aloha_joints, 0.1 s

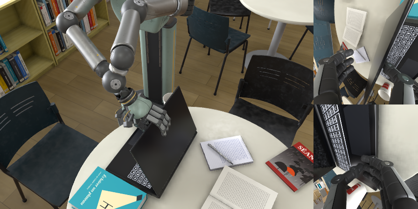R joints 87 -4 -119 75 -21 8 -93, 520 250 33, 3 65 -76, -3 -76 -65, 0, tips 0 -14 145, 23 -2 144, 0 -1 142, -23 -2 144. L joints 108 -15 117 49 56 59 -45, 692 411 268, -8 60 -80, 8 -79 -60, 66, tips 0 46 145, 23 -38 147, 0 -38 147, -23 -38 147. Torso joints 645. Camera 1212 692 1014, -61 -33 -72, -46 89 -2
[1.889, -0.265, 2.050, 0.862, 0.983, 1.036, -0.794, 0.53, 0.000, 0.046, 0.145, 0.023, -0.038, 0.147, 0.000, -0.038, 0.147, -0.023, -0.038, 0.147, 1.524, -0.064, -2.070, 1.305, -0.366, 0.135, -1.619, 0.00, 0.000, -0.014, 0.145, 0.023, -0.002, 0.144, 0.000, -0.001, 0.142, -0.023, -0.002, 0.144, 0.645]

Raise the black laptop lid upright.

[1.906, -0.215, 2.008, 0.868, 0.979, 0.988, -0.818, 0.39, 0.000, 0.023, 0.142, 0.023, -0.038, 0.147, 0.000, -0.038, 0.147, -0.023, -0.038, 0.147, 1.491, -0.070, -2.085, 1.275, -0.345, 0.139, -1.639, 0.04, 0.000, -0.012, 0.144, 0.023, 0.003, 0.146, 0.000, 0.011, 0.146, -0.023, 0.004, 0.146, 0.644]
